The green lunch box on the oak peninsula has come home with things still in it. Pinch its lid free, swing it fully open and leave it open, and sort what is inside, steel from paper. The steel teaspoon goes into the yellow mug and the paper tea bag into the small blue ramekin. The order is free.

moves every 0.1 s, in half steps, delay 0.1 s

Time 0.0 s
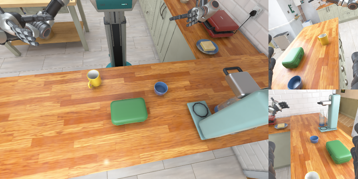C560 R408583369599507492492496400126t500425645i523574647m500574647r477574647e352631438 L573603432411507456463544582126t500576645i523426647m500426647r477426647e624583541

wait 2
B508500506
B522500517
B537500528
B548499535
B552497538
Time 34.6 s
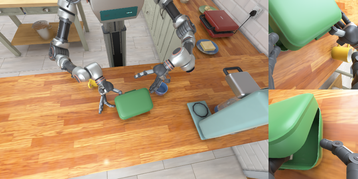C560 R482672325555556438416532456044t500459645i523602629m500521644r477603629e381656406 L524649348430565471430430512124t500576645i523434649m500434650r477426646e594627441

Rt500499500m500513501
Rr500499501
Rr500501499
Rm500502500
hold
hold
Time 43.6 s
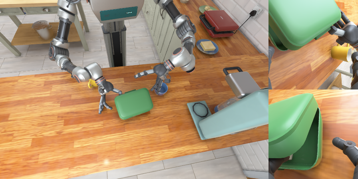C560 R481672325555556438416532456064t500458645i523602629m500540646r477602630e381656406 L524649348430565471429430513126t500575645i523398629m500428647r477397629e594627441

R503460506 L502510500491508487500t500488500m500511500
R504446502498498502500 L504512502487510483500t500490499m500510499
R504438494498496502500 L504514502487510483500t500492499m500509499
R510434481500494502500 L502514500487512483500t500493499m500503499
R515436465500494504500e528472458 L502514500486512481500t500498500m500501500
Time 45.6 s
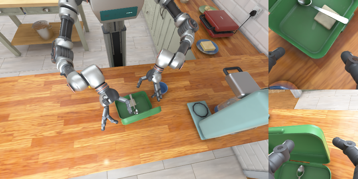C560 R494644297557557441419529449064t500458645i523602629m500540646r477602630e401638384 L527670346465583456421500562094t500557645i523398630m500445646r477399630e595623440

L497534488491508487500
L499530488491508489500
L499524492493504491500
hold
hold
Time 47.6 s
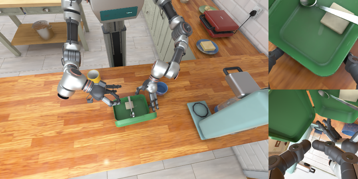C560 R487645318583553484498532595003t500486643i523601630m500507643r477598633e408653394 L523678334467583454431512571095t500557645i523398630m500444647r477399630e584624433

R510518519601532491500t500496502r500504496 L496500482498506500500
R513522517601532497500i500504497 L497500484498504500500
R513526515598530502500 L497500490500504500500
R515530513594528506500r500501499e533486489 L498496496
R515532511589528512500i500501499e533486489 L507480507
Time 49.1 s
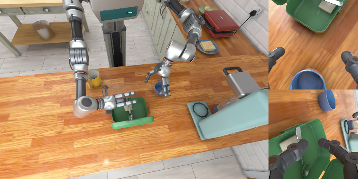C560 R496665327580549535556419486016t500482645i523603629m500516647r477602629e425641385 L537655347465583456434512574095t500557645i523398630m500444647r477399630e601615443

hold
L500500500
hold
Re492496495
Re479492490
Re471488489
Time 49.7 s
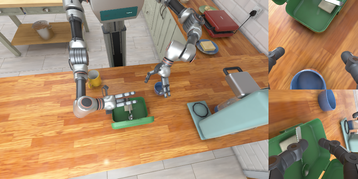C560 R496665327580549535556419486016t500482645i523603629m500516647r477602629e423640385 L537655347465583456434512575095t500557645i523398630m500444647r477399630e601615443

Re469488489
Re473486488
Re475486490
Re475484490
Re477482488
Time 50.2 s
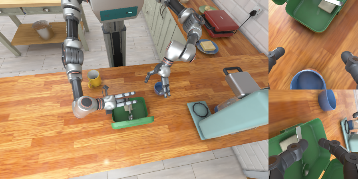C560 R496665327580549535557419486016t500482645i523603629m500516647r477602629e415636382 L537655347465583456434512575095t500557645i523398630m500444647r477399630e601615443

Re477480488
Re477480488
Re479480488
Re481478488
Re481474486
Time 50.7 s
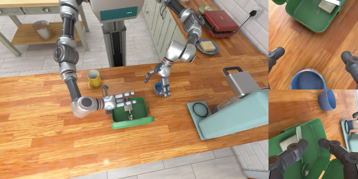C560 R496665326580549535557419486016t500482645i523603629m500516647r477602629e409630379 L537655347465583456434512575095t500557645i523398630m500444647r477399630e601615443

Re481472488
Re485474489
Re487472489
Re489474491
hold
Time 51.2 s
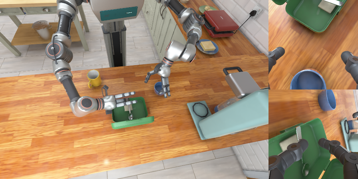C560 R496665326580549535556419486016t500482645i523603629m500516647r477602629e405624376 L537655347465583456434512575095t500557645i523398630m500444647r477399630e601615443

hold
R500502502
R500518502500498502500
R502532504502498502500
R505536506502498502500
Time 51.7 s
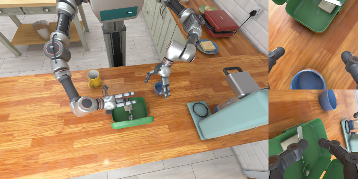C560 R496668327579550536557419486016t500482645i523603629m500516647r477602629e407624376 L537655347465583456434512575095t500557645i523398630m500444647r477399630e601615443

R511532507
R515524507500500502500
R513518507
R508510505
hold
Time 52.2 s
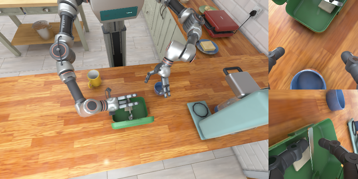C560 R499675329578550536558420486016t500482645i523603629m500516647r477602629e410627377 L537655347465583456434512575095t500557645i523398630m500444647r477399630e601615443

R500500500
Rt500505500m500495500
hold
Rt500505500m500494500
Rt500505500m500494500
Rt500505500m500494500
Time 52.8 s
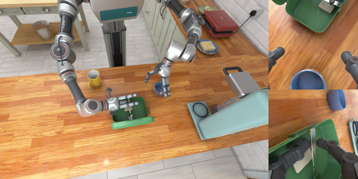C560 R499675329578551536558420486008t500486645i523603629m500512647r477602629e410627377 L537655347465583456434512575095t500557645i523398630m500444647r477399630e601615443

Rt500505500m500494500
Rt500505500
Rt500504498i500499501m500492496
Rt500504497i500496503m500491495r500497503
Rt500506497i500495504m500490495r500496504
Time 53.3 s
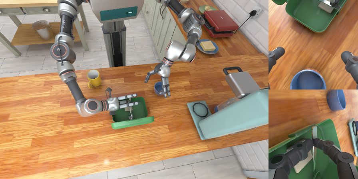C560 R499675329578551536558420486000t500492645i523602629m500505646r477602629e410627377 L537655347465583456434512575095t500557645i523398630m500444647r477399630e601615443

Rt500504499i500495504m500492497r500495504
Rt500501500i500500501m500497499r500499501
Rt500498501i500503497m500501501r500503497
R500502500t500493501i500504497m500506500
Rt500488501i500503497m500512500
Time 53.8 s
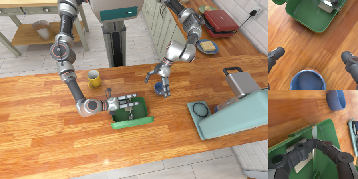C560 R499675329578550536558420486000t500494644i523599632m500505646r477600631e410627377 L537655347465583456434512575095t500557645i523398630m500444647r477399630e601615443

Rt500488501i500502498m500515500
Rm500510500r500501499
Rt500495500i500504497
Rt500497500i500504496m500501500
hold
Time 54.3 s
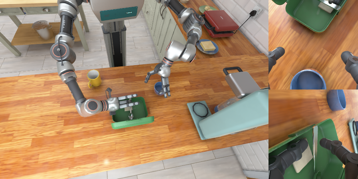C560 R499675329578551536558420486020t500481645i523601631m500519646r477602629e410627377 L537655347465583456434512575095t500557645i523398630m500444647r477399630e601615443

Ri500501499
hold
R500502500
hold
hold
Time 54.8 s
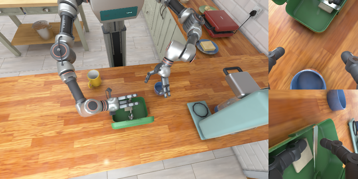C560 R499675329578551536558420486021t500480645i523603629m500519646r477602629e410627377 L537655347465583456434512575095t500557645i523398630m500444647r477399630e601615443

R502500502500502500500
R506500503500506500500
R508500503500508500500
R510500503500510500500
R508500503500508500500
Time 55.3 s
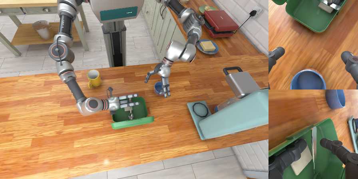C560 R500675329580551532557420483021t500480645i523603629m500519646r477602629e407627377 L537655347465583456434512575095t500557645i523398630m500444647r477399630e601615443

hold
hold
hold
R504502502
R506504503t500503500m500498501
Rt500505500m500496501
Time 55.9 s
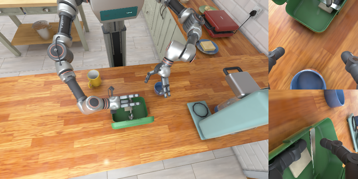C560 R501675330581551531557420482021t500480645i523603629m500519646r477602629e406628378 L537655347465583456434512575095t500557645i523398630m500444647r477399630e601615443

R502502500t500505500m500495500
Rt500505500m500494500
Rt500505500m500494500
Rt500505500m500494500
Rt500505500m500494500
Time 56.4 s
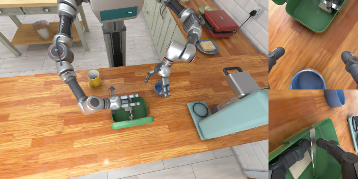C560 R502676330581551531557420482006t500487645i523603629m500511647r477602629e407628378 L537655347465583456434512575095t500557645i523398630m500444647r477399630e601615443

Rt500505500m500494500
Rt500504498m500493497
Rt500511494i500496504m500480489r500496503
Rt500518490i500494505m500469481r500494505
Rt500519489i500494505m500468479r500494505
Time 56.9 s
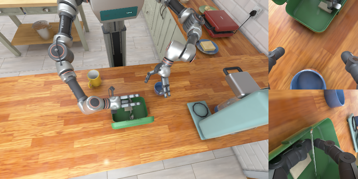C560 R502675330581551531557420482000t500492643i523600632m500507646r477599631e407628378 L537655347465583456434512575095t500557645i523398630m500444647r477399630e601615443

Ri500494505m500468479r500494505
Ri500494505r500494505
Rt500517491i500493505r500493505
Rr500493504
Rr500493504
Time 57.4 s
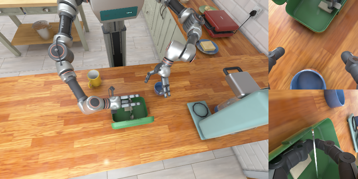C560 R502676330581551531557420482000t500493643i523591639m500507646r477591638e407628378 L537655347465583456434512575095t500557645i523398630m500444647r477399630e601615443

R500498500i500496503r500493504
R500484500i500495503r500493504
R500466500i500496502r500493504
R500444500504502500500i500499500r500494503
R498426500510506501500i500499501
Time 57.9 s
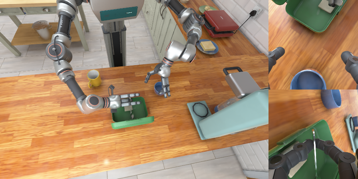C560 R502668330581550531557420481000t500493643i523585642m500507646r477580644e404624376 L537655347465583456434512575095t500557645i523398630m500444647r477399630e601615443

R489416507518510502500i500497502
R479412516522512502500i500497501
R455422530526512502500i500502499m500468479
R436436545530514503500i500501499
R425446554532516503500i500499500
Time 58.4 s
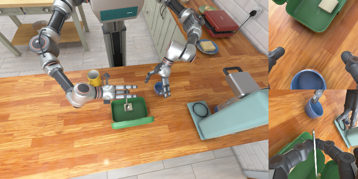C560 R495648335583547531556427460000t500493643i523585642m500507646r477578645e391617376 L537655347465583456434512575095t500557645i523398630m500444647r477399630e601615443

R423452556532516503500i500500499
R425458554534516503500i500498501
R429464552534516503500i500496502
R433472551534514503500
R434480549532514503500
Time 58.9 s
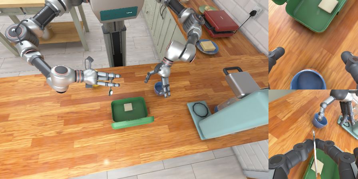C560 R473635351587539530548448429000t500493643i523580644m500507646r477578645e360610389 L537655347465583456434512575095t500557645i523398630m500444647r477399630e601615443

R436486547532516503500
R438490545534516505500
R440492543534516505500
R442492543532516503500
R442492541530516503500
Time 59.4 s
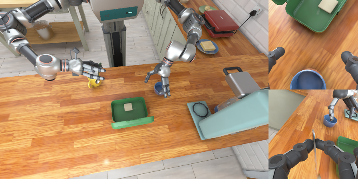C560 R457632363590534527537473411000t500493643i523579645m500507646r477578645e345605402 L537655347465583456434512575095t500557645i523398630m500444647r477399630e601615443

R444492541528514502500
R457492532524510502500
R470496522516506501500
R485498509508504501500
R498500502
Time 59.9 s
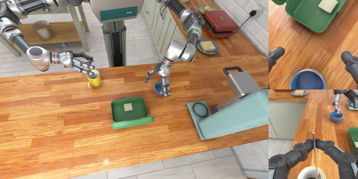C560 R445630372592531523527493404000t500493643i523579645m500507646r477578645e333598416 L537655347465583456434512575095t500557645i523398630m500444647r477399630e601615443

hold
hold
R503520512
R508540521t500516492i500498500m500467478
R507556515
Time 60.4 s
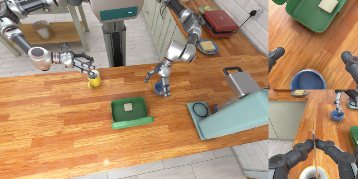C560 R446634373592531524527493404000t500493643i523579645m500507646r477578645e333598416 L537655347465583456434512575095t500557645i523398630m500444647r477399630e601615443

R501566506
R500568500
R500564498
R500550500
R498538502500500502500
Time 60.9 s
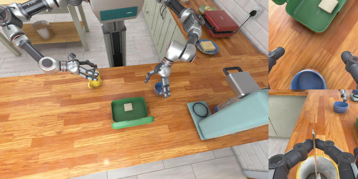C560 R447651374592530524527493404000t500493643i523577645m500507646r477578645e335604415 L537655347465583456434512575095t500557645i523398630m500444647r477399630e601615443

R500528502
R500522500t500513494m500474485
R500512500t500504498m500491496
Rt500499500m500501500
Rt500499500
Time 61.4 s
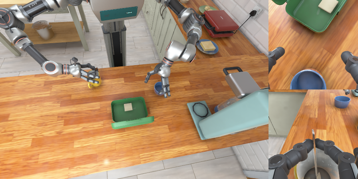C560 R447657375592531524527494404000t500492643i523577645m500508647r477578645e336607414 L537655347465583456434512575095t500557645i523398630m500444647r477399630e601615443

Rt500498500m500501499
Rt500498500m500501499
Rt500493500i500507497m500506499r500507497
Rt500486501i500516492m500513500r500514492
Rt500484501i500515492m500515501r500518489
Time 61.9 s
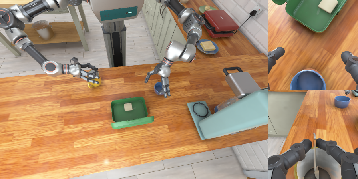C560 R447657375592531524527494404011t500485644i523584642m500514646r477584642e336606414 L537655347465583456434512575095t500557645i523398630m500444647r477399630e601615443

Rt500488501i500513491m500511501r500516489
Ri500511492r500511492
Ri500509493m500502500r500506495
Ri500506495r500503497
Rr500502498
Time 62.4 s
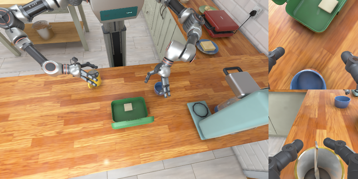C560 R447657375592531524527494404033t500474645i523601631m500525647r477600631e336606414 L537655347465583456434512575095t500557645i523398630m500444647r477399630e601615443

Ri500503497r500503497
Ri500503498r500503498
Rr500504496
Ri500503497r500503497
R498500498
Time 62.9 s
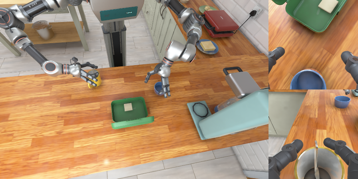C560 R447657375592531524527494404034t500474645i523601630m500525647r477602630e336606414 L537655347465583456434512575095t500557645i523398630m500444647r477399630e601615443

R482494494i500501499
R467488491
R453482488
R443474485
R437458483
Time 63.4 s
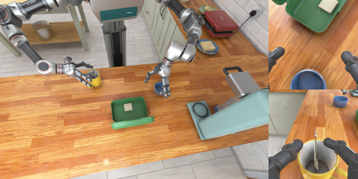C560 R436653372592531524527493404034t500474645i523603629m500525647r477603629e333602418 L537655347465583456434512575095t500557645i523398630m500444647r477399630e601615443

R435442482
R435436482
R439436485
R451448488
R467466491
